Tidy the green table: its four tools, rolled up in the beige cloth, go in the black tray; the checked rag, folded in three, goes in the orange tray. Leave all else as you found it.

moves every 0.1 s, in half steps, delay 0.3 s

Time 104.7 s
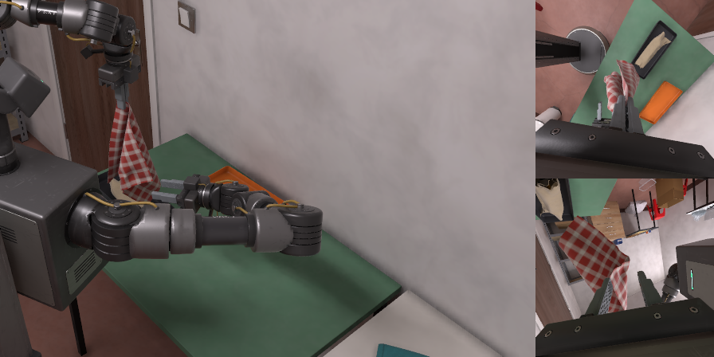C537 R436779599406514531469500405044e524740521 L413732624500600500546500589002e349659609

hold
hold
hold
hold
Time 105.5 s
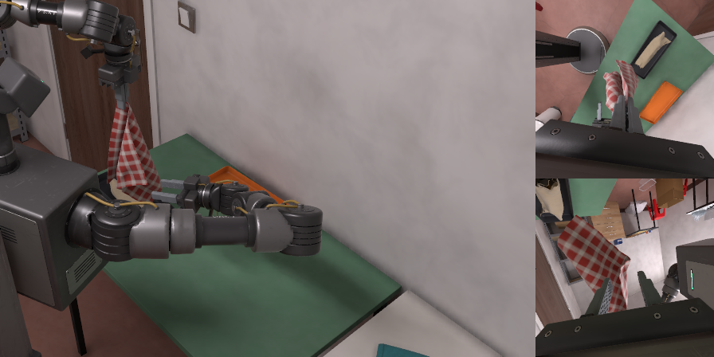C537 R436779599406514531469500405044e524740521 L413732624500600500546500589002e349659609

hold
R483500512e498494520
R468500523
R458500524 L500500500
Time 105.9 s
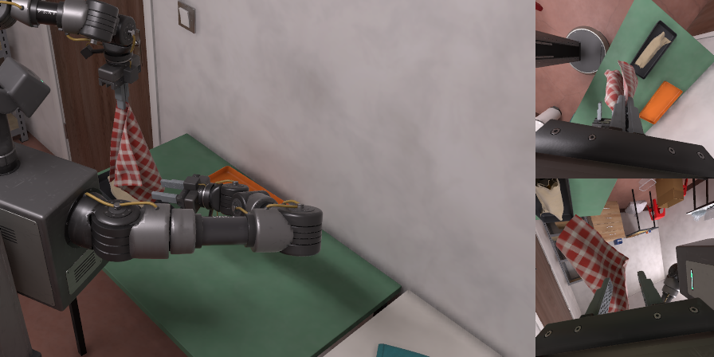C537 R436779599406514531469500405044e524740521 L413732624500600500546500589002e349659609

R462504518
R463504512
R465504510
R465504512
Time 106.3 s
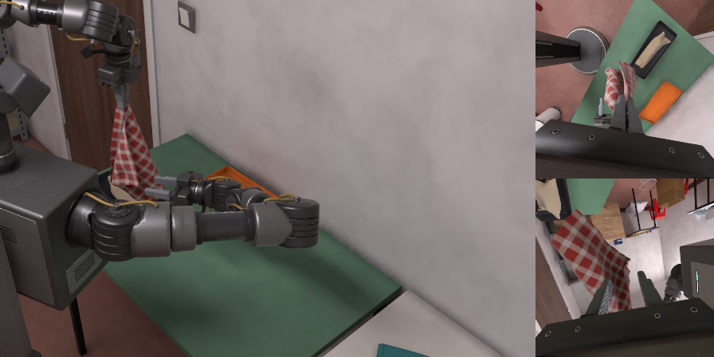C537 R430779603406514531469500405044e523741527 L413732624500600500546500589002e349659609

R467504511
R477504508
R490502503
hold
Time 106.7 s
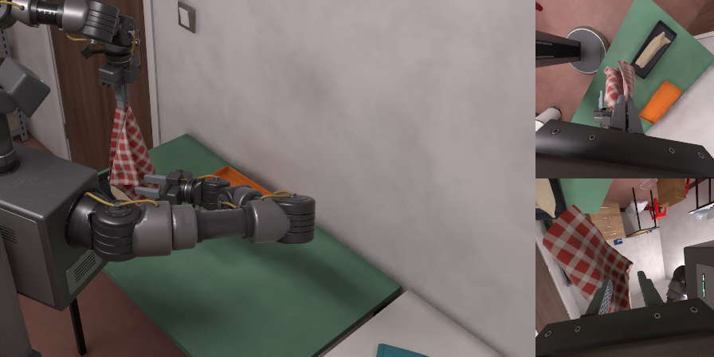C537 R423780606406514531469500405044e521743533 L413732624500600500546500589002e349659609

R500498498500500500460
R500500498500500500460
R500500500500500500460
hold
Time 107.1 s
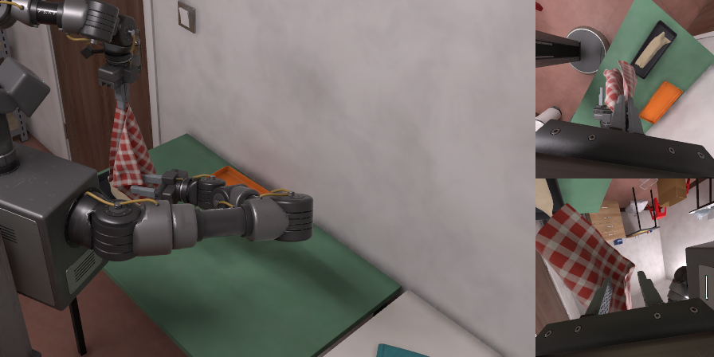C537 R421781606406514531469500405040e520744535 L413732624500600500546500589002e349659609

hold
hold
hold
hold
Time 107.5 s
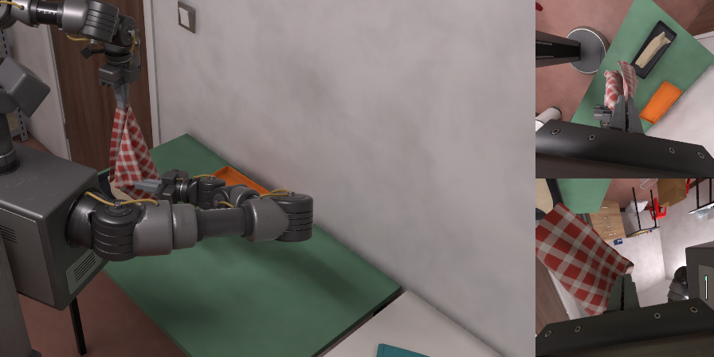C537 R421781606406514531469500405002e520744535 L413732624500600500546500589002e349659609

hold
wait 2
R509494511490502477500 L484502498
R520488524481502454500e498404524 L468506497500498500500
R527480529476502438500e490372537 L456510500
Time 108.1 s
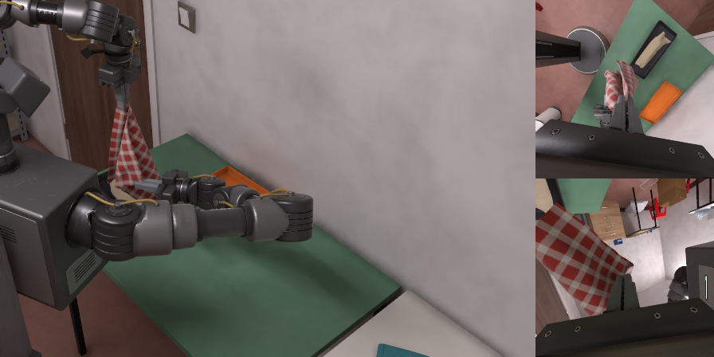C537 R421781606406514531469500405002e520744535 L413732624500600500546500589002e349659609

R527480525474502438500e478368542 L452516505500498500500
R528472519476502438500 L453520511500498500500
R533470511476502438500 L455528514500498500500
R533464505476502438500 L458536522500498500500e459510532
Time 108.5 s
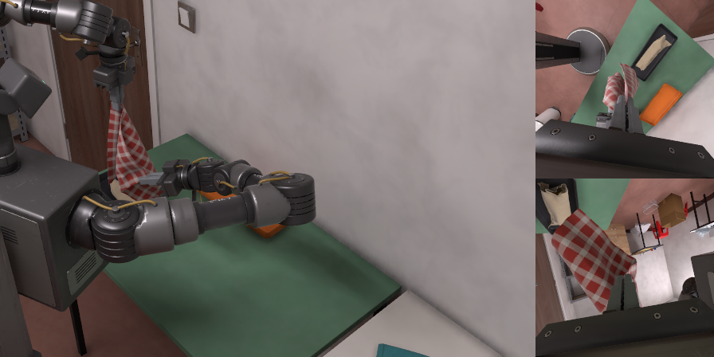C537 R425778610415544529467498406002e518723541 L407734624500600500545500589002e342659613

R530464501476504436500 L458546526500498500500e463516534
R524470500476504438500 L459558528
R522480500478504442500 L463570528500498500500
R518490500481504448500e399412552 L468582525
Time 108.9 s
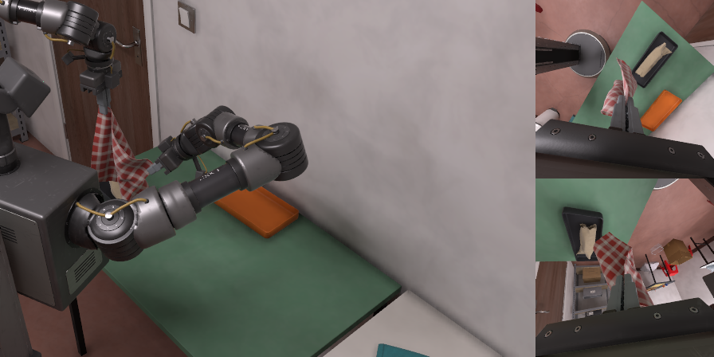C537 R432772612441578520464497407002e507697550 L399740627500600500544500590002e334661620

R516498500481504452500 L476588520500498500500
R514502503483504453500 L480590518500498500500
R512502501486504455500 L479584516e496544539
R506500501491502471500 L485554512
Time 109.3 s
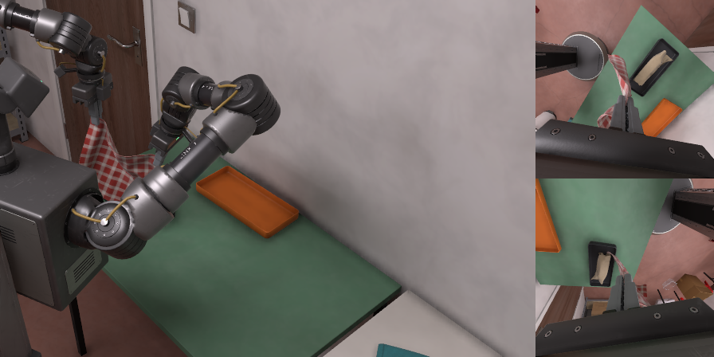C537 R436768612475597509460498408002e488679560 L391755632500600500543500591002e330669629

hold
L500500498
R504500496500500500500 L504498496
hold
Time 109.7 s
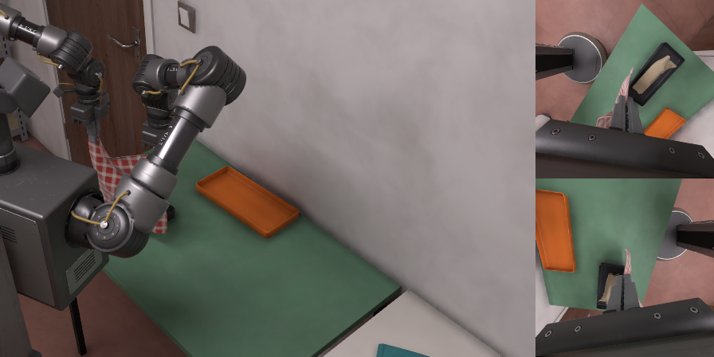C537 R438768613499600501458500409002e475674566 L388768635500600500542501591002e330675635

hold
hold
hold
R498500500 L498498500
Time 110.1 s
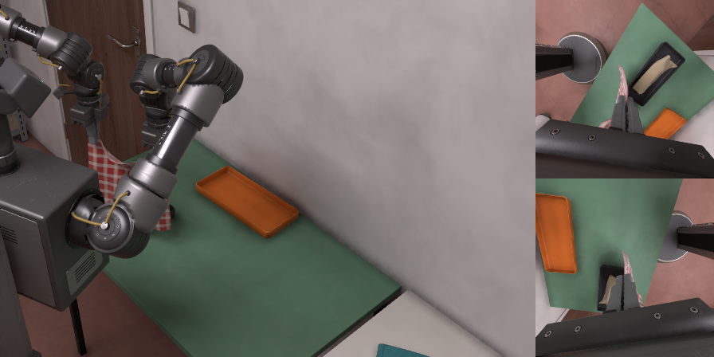C537 R438768612500600500458500409002e474674567 L389768635500600500542500591002e330675635

hold
L498500502
hold
hold
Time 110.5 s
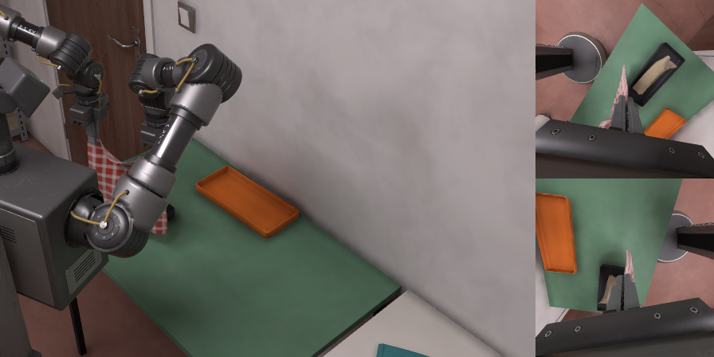C537 R438768613500600500458500409002e474674567 L388768635500600500542500591002e329675635

R500500500
hold
R504500498 L496498500
R508500497 L492500503
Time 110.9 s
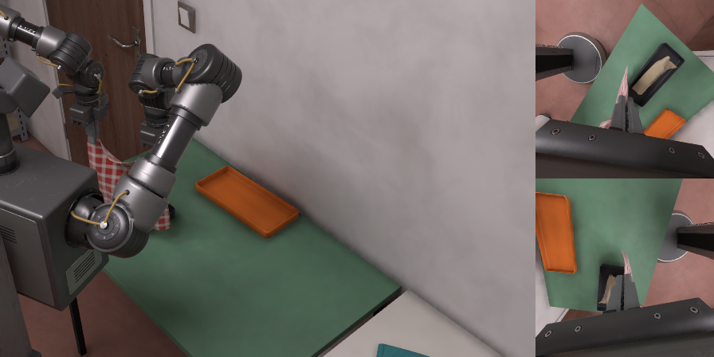C537 R437768613500600500458500409002e474674567 L388769636500600500542500591002e329675635

R510500495 L488500505
R510500495 L490500505
R510498495 L490498503
R510498495 L492500503
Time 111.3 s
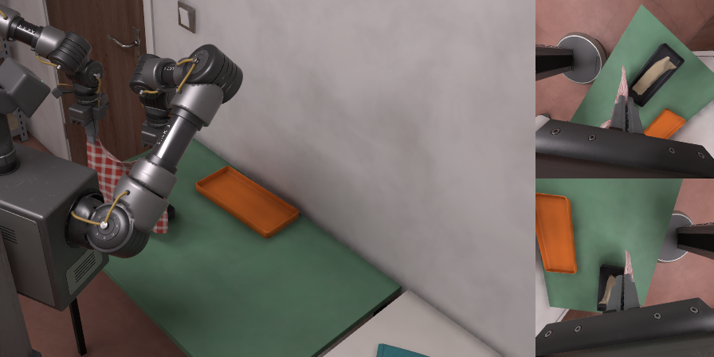C537 R438769612500600500458500409002e475674567 L387768636500600500542500591002e328676635

R510500495 L490500503
R508500497 L490500503
R500500500 L500500500
hold
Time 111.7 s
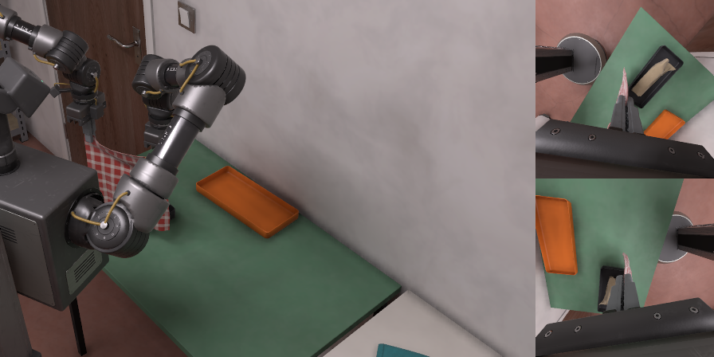C537 R440768611500600500458500409002e477674565 L385768637500600500542500591002e326676636

R498500500
hold
hold
hold
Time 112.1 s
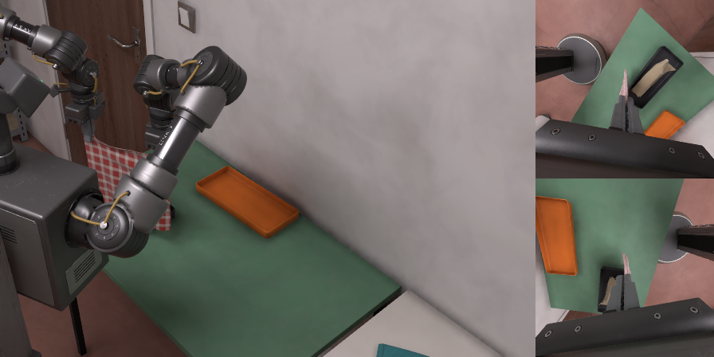C537 R440768611500600500458500409002e477674565 L385769637500600500542500591002e326676636

hold
hold
B505500495
B517500483
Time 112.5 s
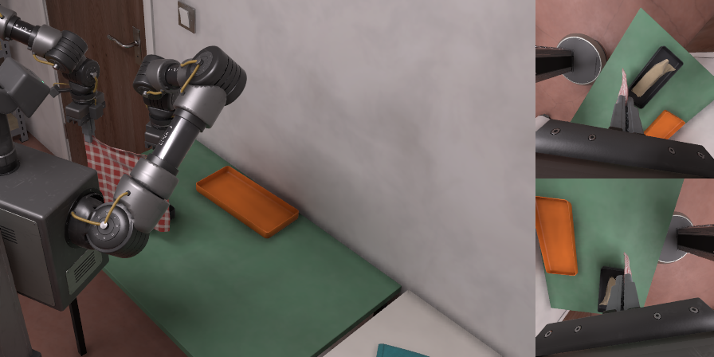C537 R440768611500600500458500409002e477674565 L385769637500600500542500591002e326676636

L502500502 B532499468
R509506507 L509504507 B545498454
R513508509 B553497445
B559497440
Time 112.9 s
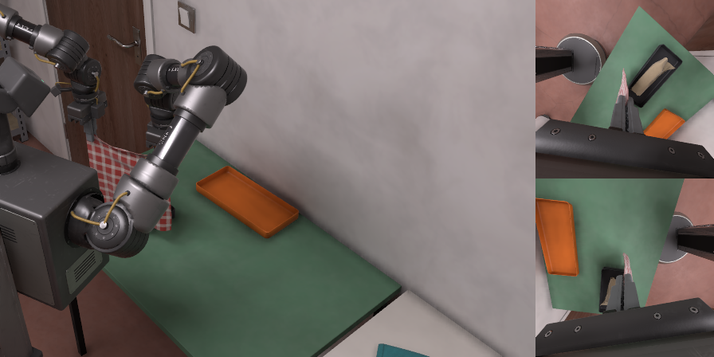C537 R442768612501600501457501410002e479674566 L387768638500600500543500590002e329676639

B559497441
B554497445
B544498454
B534499467
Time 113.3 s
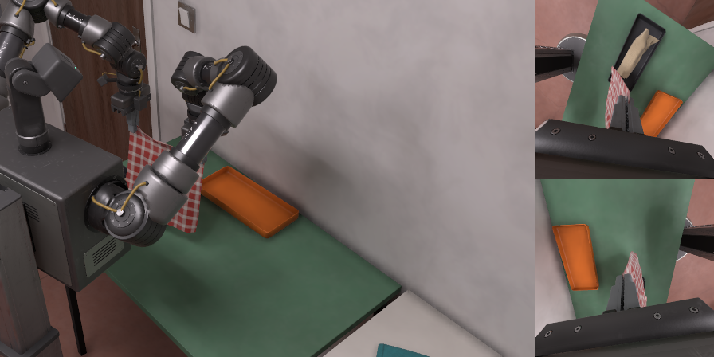C537 R468769618500600500443500418002e495674566 L417769653500600500557501582002e359676661

R496496496500500500500 B519499482
L492496497
R490494497
hold
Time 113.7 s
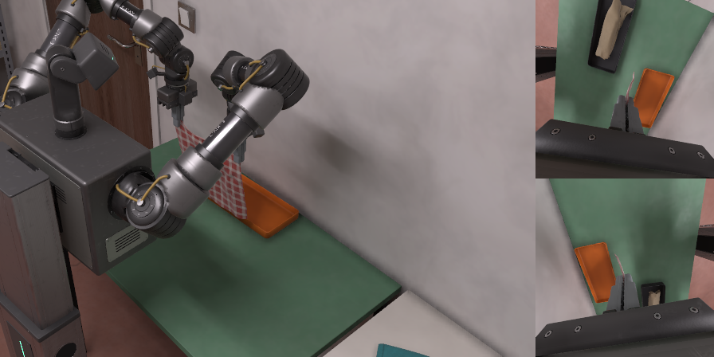C537 R492769620500600500432500427002e511674565 L447769662499600500568501573002e391676679

hold
hold
hold
hold
